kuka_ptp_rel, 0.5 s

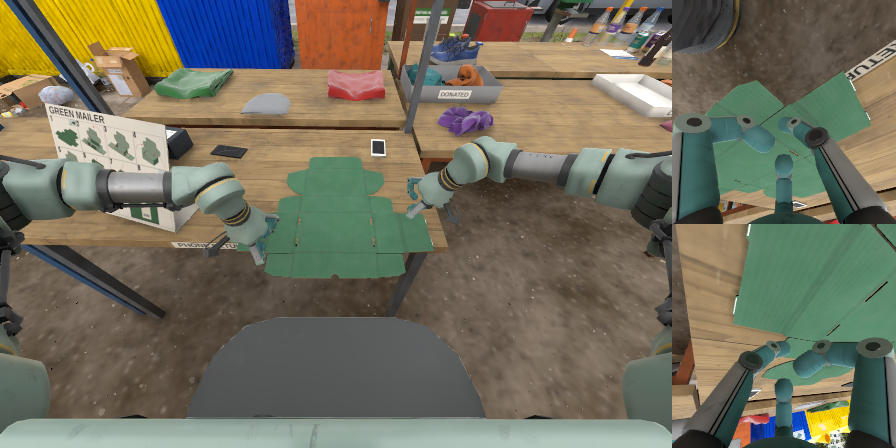R joints 91 45 -111 89 -100 53 124, 600 -221 858, 28 32 -91, 6 94 34, 9, tips 0 0 147, 16 10 108, -17 9 108. L joints 91 46 -108 118 -130 80 132, 466 192 858, 17 -8 -98, 20 98 -4, 10, tips 0 0 147, 17 -10 108, -16 -9 109. Torso joints 349. Base. Head 0 50. Camera 104 0 1379, 64 0 -77, 0 -100 0

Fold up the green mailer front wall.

R: PTP_REL {A1 -14.62, A2 -2.73, A3 17.90, A4 -19.75, A5 23.16, A6 -7.89, A7 -8.50}
R: GRIP(9.8)
L: PTP_REL {A1 0.85, A2 -6.02, A3 -1.77, A4 5.91, A5 1.43, A6 4.58, A7 5.23}
L: GRIP(9.8)
SET_torso({t1 -3.0})
